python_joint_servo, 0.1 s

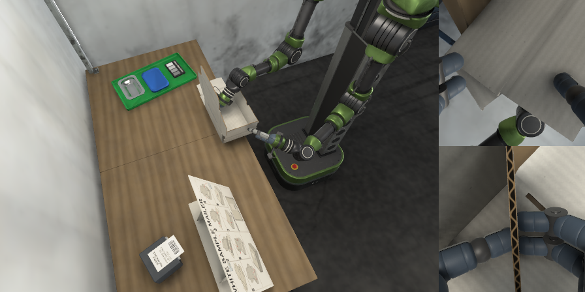R joints -18 9 93 0 -53 136, 634 -102 9, 41 -33 -85, -63 -77 -1, 0, tips 0 -4 123, 12 11 129, -12 10 129. L joints 22 -11 94 118 -64 102, 512 161 77, 53 -81 -23, 53 11 84, 81, tips 0 48 146, 12 -51 147, -12 -50 147. Torso joints 632. Base. Camera 856 775 1114, -13 -50 -86, -94 34 -5
right.servo_j([-0.317, 0.159, 1.630, 0.008, -0.919, 2.368])
right.gripper.move(0.000)
right.move_thumb(0.000, -0.004, 0.123)
right.move_index(0.012, 0.011, 0.129)
right.move_middle(-0.012, 0.010, 0.129)
left.servo_j([0.389, -0.196, 1.640, 2.061, -1.125, 1.775])
left.gripper.move(0.081)
left.move_thumb(0.000, 0.048, 0.146)
left.move_index(0.012, -0.051, 0.147)
left.move_middle(-0.012, -0.050, 0.147)
torso.move(0.632)
base.move(0.000, 0.000, 0.000)

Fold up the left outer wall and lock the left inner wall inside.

right.servo_j([-0.312, 0.158, 1.600, 0.021, -0.890, 2.358])
right.move_thumb(0.000, 0.005, 0.118)
right.move_index(0.012, -0.004, 0.122)
right.move_middle(-0.012, -0.003, 0.122)
left.servo_j([0.468, -0.133, 1.633, 1.916, -1.323, 1.518])
left.gripper.move(0.082)
left.move_thumb(0.000, 0.049, 0.146)
left.move_index(0.012, -0.049, 0.147)
left.move_middle(-0.012, -0.048, 0.147)
base.move(0.000, 0.000, -0.001)
